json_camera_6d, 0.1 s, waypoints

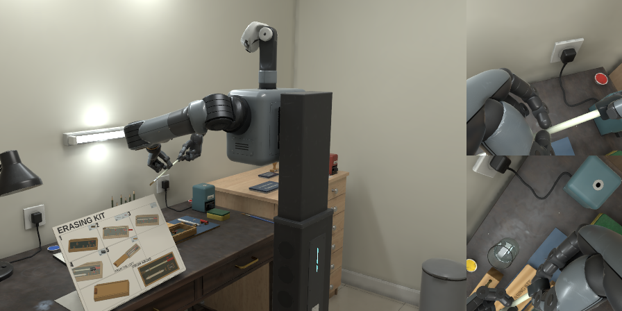R -238 12 2108, -59 56 -58, 23 80 55, 0, tips 15 35 123, 24 52 124, 6 45 63, -14 43 57. L -290 62 2060, 63 69 36, 69 -29 -67, 0, tips 17 -35 108, 24 -52 110, 6 -45 63, -14 -43 57. Base. Camera 696, 0 -98 -19
{"right": {"position": [-0.238, 0.012, 2.108], "rotation": [-0.773, -0.187, 0.606, 0.233, 0.805, 0.546], "gripper": 0.000, "thumb": [0.015, 0.035, 0.123], "index": [0.024, 0.052, 0.124], "middle": [0.006, 0.045, 0.063], "ring": [-0.014, 0.043, 0.057]}, "left": {"position": [-0.290, 0.062, 2.060], "rotation": [0.355, -0.669, 0.653, 0.686, -0.288, -0.668], "gripper": 0.000, "thumb": [0.017, -0.035, 0.108], "index": [0.024, -0.052, 0.110], "middle": [0.006, -0.045, 0.063], "ring": [-0.014, -0.043, 0.057]}, "base": [0.000, 0.000, 0.000]}

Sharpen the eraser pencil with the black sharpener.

{"right": {"position": [-0.239, 0.013, 2.105], "rotation": [-0.696, 0.025, 0.718, 0.425, 0.820, 0.384], "gripper": 0.000, "thumb": [0.020, 0.049, 0.119], "index": [0.023, 0.040, 0.119], "middle": [0.006, 0.044, 0.065], "ring": [-0.013, 0.043, 0.057]}, "left": {"position": [-0.289, 0.061, 2.060], "rotation": [0.356, -0.669, 0.652, 0.686, -0.287, -0.669], "gripper": 0.000, "thumb": [0.020, -0.046, 0.102], "index": [0.023, -0.040, 0.101], "middle": [0.006, -0.045, 0.063], "ring": [-0.014, -0.043, 0.057]}, "base": [0.000, 0.000, 0.001]}
